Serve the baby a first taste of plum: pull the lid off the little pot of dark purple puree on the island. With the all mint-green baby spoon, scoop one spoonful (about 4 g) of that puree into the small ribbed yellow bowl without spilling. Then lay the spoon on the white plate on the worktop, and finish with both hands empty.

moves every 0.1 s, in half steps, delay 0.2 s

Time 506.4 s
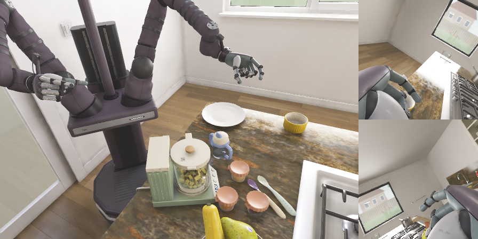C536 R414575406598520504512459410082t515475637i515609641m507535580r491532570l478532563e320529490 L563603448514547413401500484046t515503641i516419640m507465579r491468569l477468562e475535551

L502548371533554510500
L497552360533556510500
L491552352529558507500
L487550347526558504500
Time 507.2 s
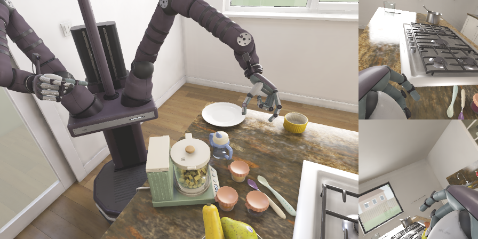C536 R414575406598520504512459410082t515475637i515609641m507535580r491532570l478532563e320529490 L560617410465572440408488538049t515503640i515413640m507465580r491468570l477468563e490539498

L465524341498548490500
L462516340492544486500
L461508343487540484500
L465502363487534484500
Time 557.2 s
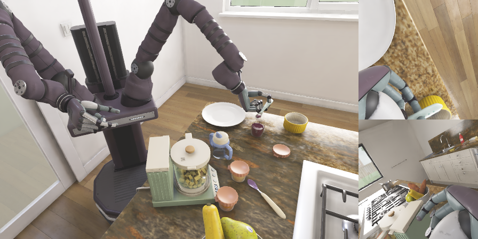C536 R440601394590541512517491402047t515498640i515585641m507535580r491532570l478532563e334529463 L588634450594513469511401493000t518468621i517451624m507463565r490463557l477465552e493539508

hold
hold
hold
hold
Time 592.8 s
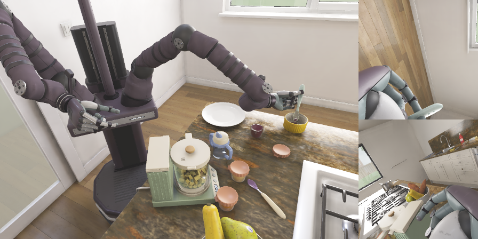C536 R440601394590541512517491402047t515498640i515585641m507535580r491532570l478532563e334529463 L622625454597479488477432431000t518468621i517451624m507463565r490463557l477465552e500564469

hold
hold
hold
hold
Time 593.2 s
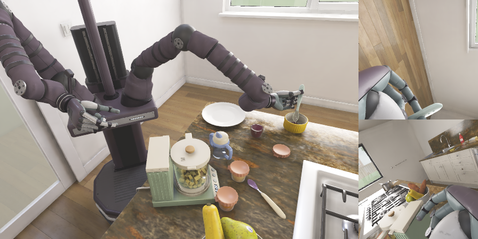C536 R440601394590541512517491402047t515498640i515585641m507535580r491532570l478532563e334529463 L622625454597479487477432431000t518468621i517451623m507463565r490463557l477465552e500564469

hold
hold
hold
hold
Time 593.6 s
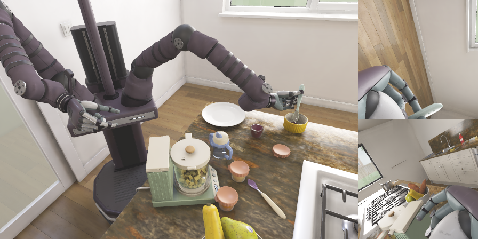C536 R440601394590541512517491402047t515498640i515585641m507535580r491532570l478532563e334529463 L622625454597479487477432431000t518468621i517451623m507463565r490463557l477465552e500564469

L498480501
L496462502
L493442503499500503500
L483436505501502506500
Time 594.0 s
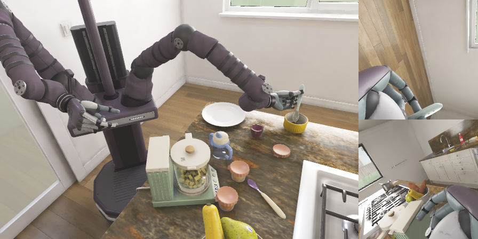C536 R440601394590541512517491402047t515498640i515585641m507535580r491532570l478532563e334529463 L622625454597480487477432431000t518468621i517451623m507463565r490463557l477465552e500563469

L460452508502506519500
L432478514503510532500
L406504518504512544500
L389522521502514551500t500494498i501507496
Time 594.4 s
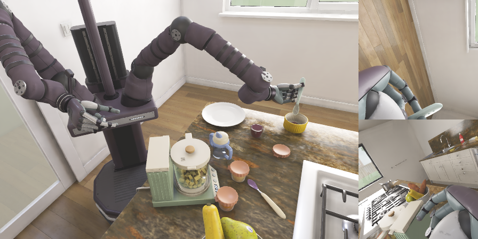C536 R440601394590541512517491402047t515498640i515585641m507535580r491532570l478532563e334529463 L620617454598483486478431431000t518468621i517451623m507463565r490463557l477465552e497556475

L381534522505516557500t500493498i502508496
L379538521504518559500t500491497i502509495
L379540523504518559500t500490497i502510494
L381540522504518559500t501489496i502512493
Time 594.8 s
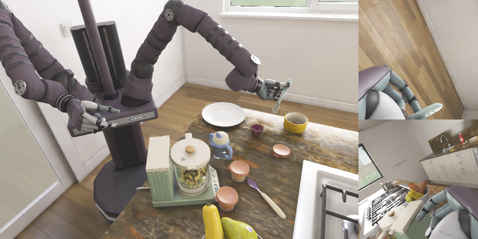C536 R440601394590541512517491402047t515498640i515585641m507535580r491532570l478532563e334529463 L604620457597509479492429431000t518468621i517451623m507463565r490463557l477465552e492543490

L383542521504518559500t501488495i502513492
L383542521504518559500
L383542521504518561500
L386542523504518561500i499513491
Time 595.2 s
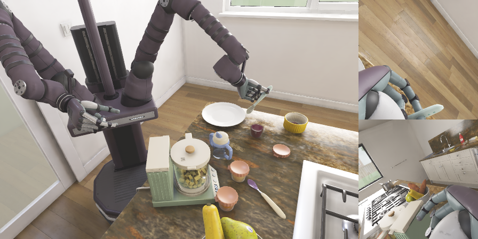C536 R440601394590541512517491402047t515498640i515585641m507535580r491532570l478532563e334529463 L585629460587540471508430429000t518467621i519451624m507463565r490463557l477465552e487535505

L388544522504518559500
L394546521505516557500
L409550517503514549500
L432556514503510538500t502488495i502512492
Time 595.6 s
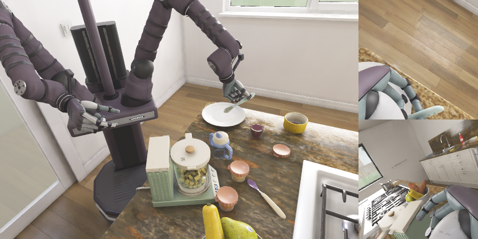C536 R440601394590541512517491402047t515498640i515585641m507535580r491532570l478532563e334529463 L568636463569563466521436426000t517467621i519451623m507463565r490463557l477465552e484533515

L458558509501506523500
L479556507t502490496i502511494
L491546504t502494498i501507496
L497534503t501495499i499506497
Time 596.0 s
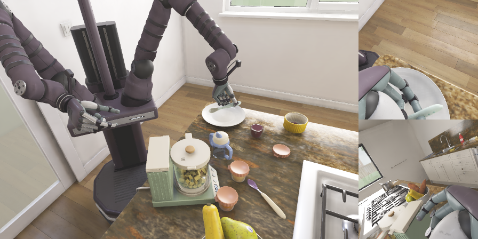C536 R440601394590541512517491402047t515498640i515585641m507535580r491532570l478532563e334529463 L553645465549579463531445423000t518467621i518451623m507463565r490463557l477465552e485533516

L497524503i499506496
L499516503
Lt501493497
Lt501491496i501506497
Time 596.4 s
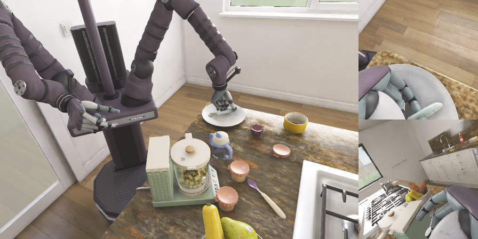C536 R440601394590541512517491402047t515498640i515585641m507535580r491532570l478532563e334529463 L551653466546581462532446422000t518469622i517452623m507463565r490463557l477465552e487534513

Lt501489496i501506497
Lt501488495i501507496
Lt501487495i502508496
Lt501485494i502509494
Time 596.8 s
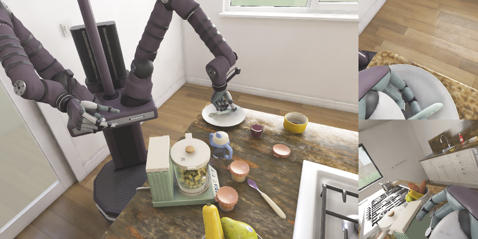C536 R440601394590541512517491402047t515498640i515585641m507535580r491532570l478532563e334529463 L551653466546581463532446422000t519470621i518453622m507463565r490463557l477465552e487534512

L498506501t501493497i501505497
L502500504t500501500i499500500
L497496503t499503500i499497500
L495494504t499505501i499495500
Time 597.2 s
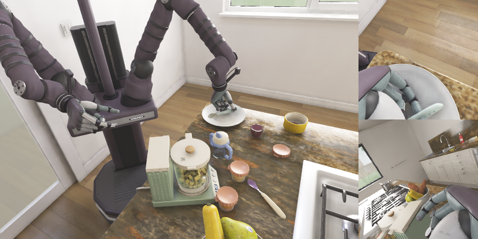C536 R440601394590541512517491402047t515498640i515585641m507535580r491532570l478532563e334529463 L551653466546581463532446422000t519469621i518453622m507463565r490463557l477465552e487534512

L493492505t498509501i498486500m500501504r500502503l500501503
L493492505t497520502i497472500m500502508r501503507l501503506
L493492505t498519511i497455516m500503509r501504508l501503507
L494494507t499520516i497457518m499501508r501502508l500501506
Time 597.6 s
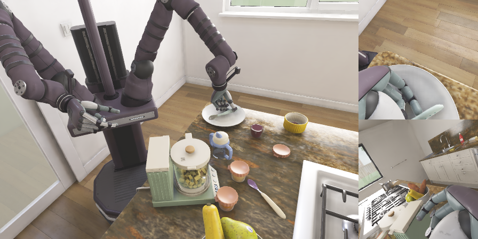C536 R440601394590541512517491402047t515498640i515585641m507535580r491532570l478532563e334529463 L551653466545581463532446422005t518476622i517448621m507463566r490464558l477465553e487534513

L493500509t503512513i500462514m499500506r500501505l500501504
L495508513t501505505i502464506m500499504r500500503l500501503
L495504513t499502501i503462503r500500502
L494492516i502461501m500500501
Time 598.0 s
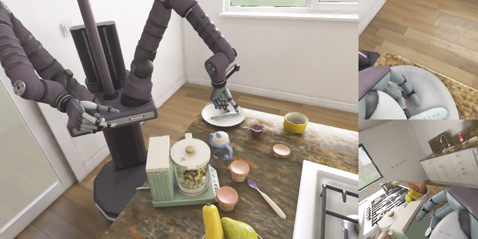C536 R440601394590541512517491402047t515498640i515585641m507535580r491532570l478532563e334529463 L550649465546581463532446422040t516501638i515428636m506465577r491467568l477468561e485533515

L492474517i501461500
L492456517499502498500i500463498
L493454514i500469497
L495466509499502498500i500482497
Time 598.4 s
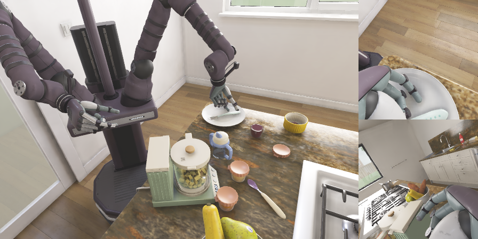C536 R440601394590541512517491402047t515498640i515585641m507535580r491532570l478532563e334529463 L549647467546581463532446422048t515503639i518416641m507465579r491467570l478469562e484532517

Li499498499
Li497519502
Li498524503
Li499520502
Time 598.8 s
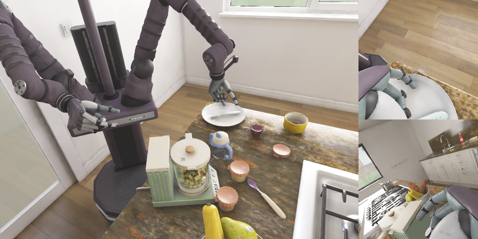C536 R440601394590541512517491402047t515498640i515585641m507535580r491532570l478532563e334529463 L549641468546580462531446422062t515503639i518387638m506465579r491467570l478469562e481531522

hold
hold
L499498503
hold
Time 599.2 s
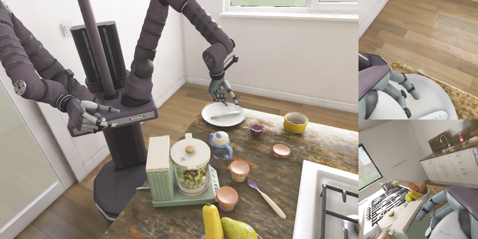C536 R440601394590541512517491402047t515498640i515585641m507535580r491532570l478532563e334529463 L549641468546580462531446422050t516503639i515412641m506465579r491467570l478469562e481531522

hold
hold
L504498500499502498500
L515498494499506494500
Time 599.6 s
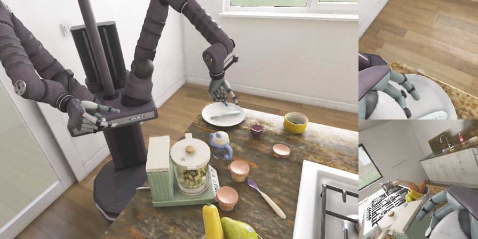C536 R440601394590541512517491402047t515498640i515585641m507535580r491532570l478532563e334529463 L549641468546580462531446422049t516503639i515413641m506465579r491467570l478469562e481531522

L531496487497510488500
L550492479496516480500
L569486468495524472500
L586482457494532466500
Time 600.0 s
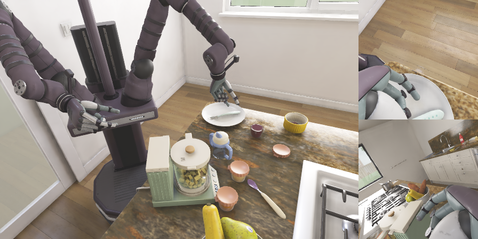C536 R440601394590541512517491402047t515498640i515585641m507535580r491532570l478532563e334529463 L551641467547579461528445421049t516503639i515413641m506465579r491467570l478469562e481531521

L600474444494540459500
L610466431493546453500
L613458417493554449500
L609452404494562444500
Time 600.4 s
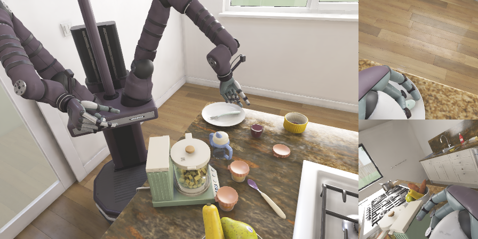C536 R440601394590541512517491402047t515498640i515585641m507535580r491532570l478532563e334529463 L564638460552569451506439421049t516503639i515413641m506465579r491467570l478469562e483532518

L600448392495572443500
L584446382498578440500
L566448374501586441500
L542452369501590441500
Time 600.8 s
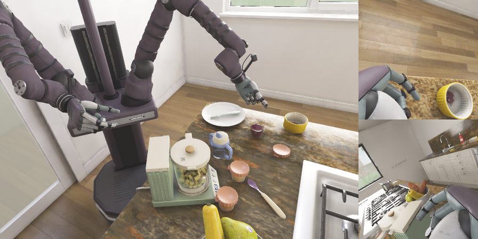C536 R440601394590541512517491402047t515498640i515585641m507535580r491532570l478532563e334529463 L582631445551552431463441428049t516503639i515413641m506465579r491467570l478469562e488535511

L519462370503596445500
L494472379506598447500
L473484390509602450500
L458496411513602453500
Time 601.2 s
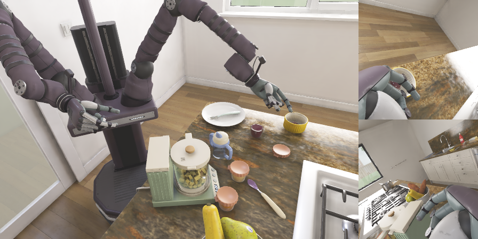C536 R440601394590541512517491402047t515498640i515585641m507535580r491532570l478532563e334529463 L590623423527540412418461457049t516503639i515413641m506465579r491467570l478469562e493539503

L450508439514600457500
L453514470519596457500
L460518502521592458500
L469520529523588458500
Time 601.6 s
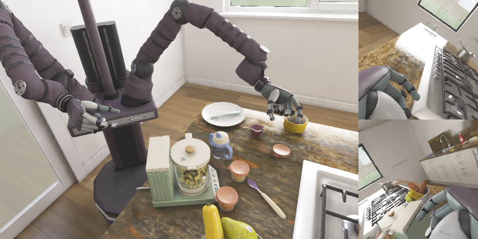C536 R440601394590541512517491402047t515498640i515585641m507535580r491532570l478532563e334529463 L583622407487544411401487508049t516503639i515413641m506465579r491467570l478469562e499546495

L478522551527582460500
L484522565527574467500
L489522572528566473500
L491520576526558478500
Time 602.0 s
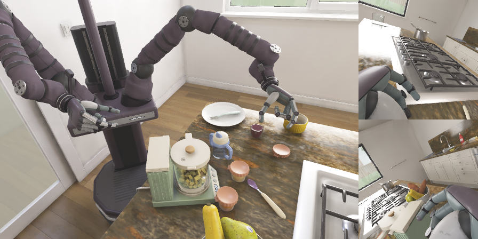C536 R440601394590541512517491402047t515498640i515585641m507535580r491532570l478532563e334529463 L576626410459561432416505554049t516503639i515413641m506465579r491467570l478469562e505553492

L494518572523550484500
L495514565521540487500
L494510553518532490500
L495506539513522495500
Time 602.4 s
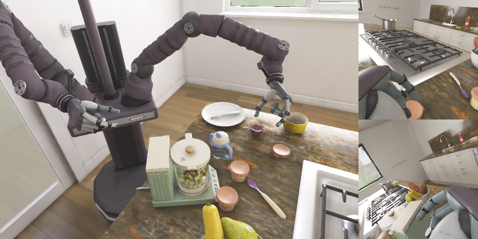C536 R440601394590541512517491402047t515498640i515585641m507535580r491532570l478532563e334529463 L574631423450575458440505580049t516503639i515413641m506465579r491467570l478469562e509558491

L498502525507514497500
hold
hold
hold
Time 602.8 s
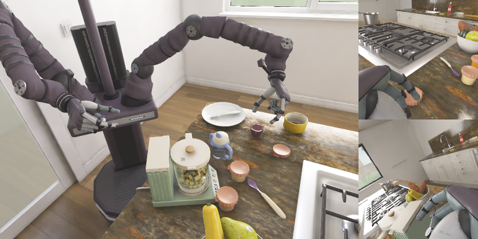C536 R440601394590541512517491402047t515498640i515585641m507535580r491532570l478532563e334529463 L574633431448580472453500588049t516503639i515413641m506465579r491467570l478469562e510560490

L493508499t500499501i500502500
L487520495
L481538491
L477548488
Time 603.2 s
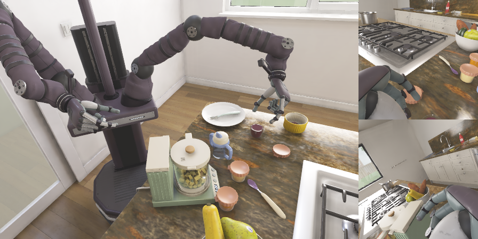C536 R440601394590541512517491402047t515498640i515585641m507535580r491532570l478532563e334529463 L574633431448581473454500589049t515503639i515413641m506465579r491467570l478469562e511561490

L476554489
L478552490
L479546492
L484538494
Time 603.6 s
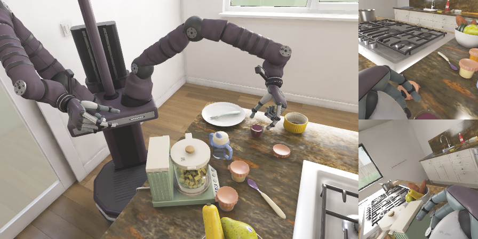C536 R440601394590541512517491402047t515498640i515585641m507535580r491532570l478532563e334529463 L571640429447581473454500589048t515502640i515414641m506465579r491467570l478469562e511561489

L487530495
L490522498
hold
L494508501
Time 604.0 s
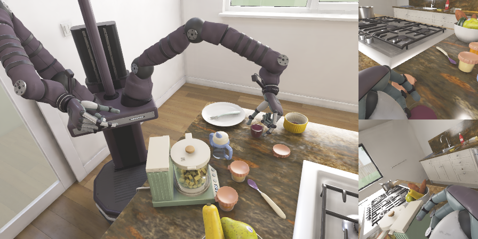C536 R440601394590541512517491402047t515498640i515585641m507535580r491532570l478532563e334529463 L569648428448581473454500589048t515502640i515414641m506465579r491467570l478469562e511563488

Lm500500502
Lm500500503
hold
Lm500500504
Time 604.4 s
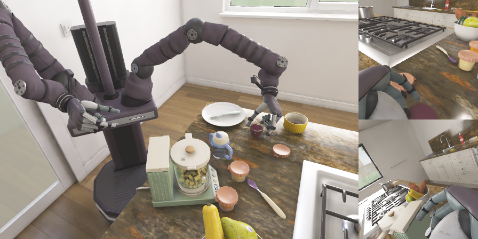C536 R440601394590541512517491402047t515498640i515585641m507535580r491532570l478532563e334529463 L568649428448581472454500589047t515502640i515414641m507465578r491467570l478469562e512563488

Lt500498498i500505493m500500503
Lt500497497
Lt500496494i500504492m500499502
Lt499496493i499504492
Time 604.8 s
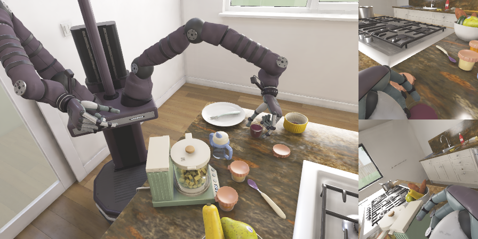C536 R440601394590541512517491402047t515498640i515585641m507535580r491532570l478532563e334529463 L568649428448581473454500589045t516501640i515417639m507466578r491467570l478469562e511563488

Lt499497494i500504492
Lt499495491i500505493
Lt500494491i500505496
Lt500497495i500505498
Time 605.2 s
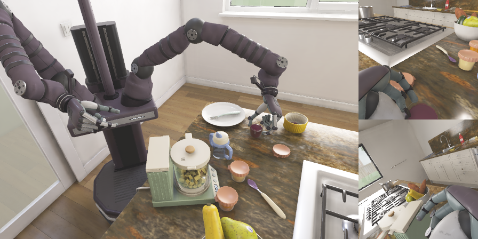C536 R440601394590541512517491402047t515498640i515585641m507535580r491532570l478532563e334529463 L568649427448581473454500589037t515496632i515424627m507465577r491467570l478469562e511563488

Lt500502503i500504499
Lt500503505
Lt500494497i500503499m500500502r500500499
Lt500489494i501506498m500500498r500500496l500499497
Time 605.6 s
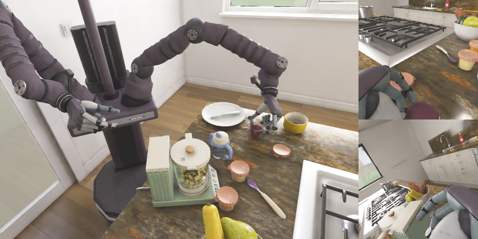C536 R440601394590541512517491402047t515498640i515585641m507535580r491532570l478532563e334529463 L568649428448581473454500589030t515492624i515429623m507465578r491467570l478469562e511563488

Lt500488494i501508497m500500496
Lm500500496r500500496l500499497
Lt500491498m500500496r500499496l500499497
Li502508497m500500496l500499497
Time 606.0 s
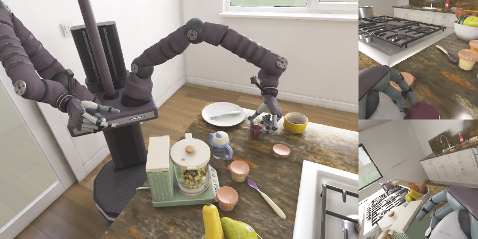C536 R440601394590541512517491402047t515498640i515585641m507535580r491532570l478532563e334529463 L568649428448581473454500589028t515490624i515430622m507464575r491467567l478468560e512563488

Lt500492499m500500496r500499497l500499497
Lm500499496r500499497l500499497
hold
Lm500499498r500499497l500499497
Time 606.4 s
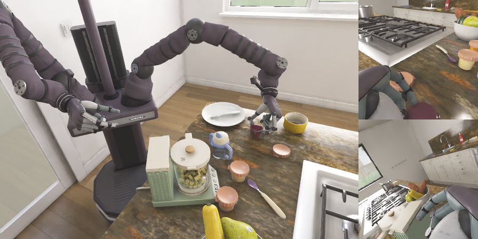C536 R440601394590541512517491402047t515498640i515585641m507535580r491532570l478532563e334529463 L568649428448581473454500589028t515489623i515430622m507464569r491466562l478467556e512563488

hold
Lr499499498l499499498
hold
Lt500494500i500506498r500499499
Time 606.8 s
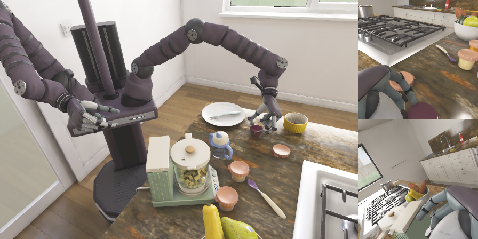C536 R440601394590541512517491402047t515498640i515585641m507535580r491532570l478532563e334529463 L568649428448581473454500589028t515490623i516430622m507463566r491465559l478465553e512563488

Lt500498500i500502499r501500500l501500500
Lt500501501i500499500r501501501
Lt500503505i500497502
Lt499505508i500495505
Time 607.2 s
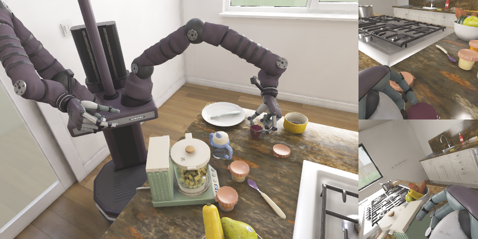C536 R440601394590541512517491402047t515498640i515585641m507535580r491532570l478532563e334529463 L568649428448581473454500589029t515490624i515430622m507463566r491464558l477465552e512563488

Lt498504508i500491510m500502506r500502505l500502505
Lt499502502i500494507m500503509r500502507
Lt501500499m500502509r500502507l500501506
Lm500500507r500501506l500501505
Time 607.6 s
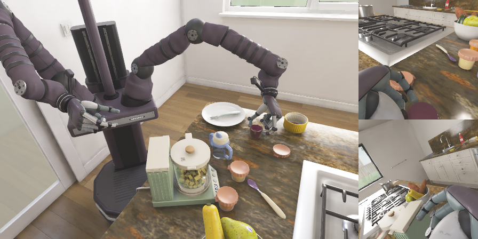C536 R440601394590541512517491402047t515498640i515585641m507535580r491532570l478532563e334529463 L568650428448581473454500589037t514495632i515423628m507463568r492466560l478465553e512563488

Lm499499506l500502505
Lm499499505r500500503
L494498501m500499504
L490500498m500500501
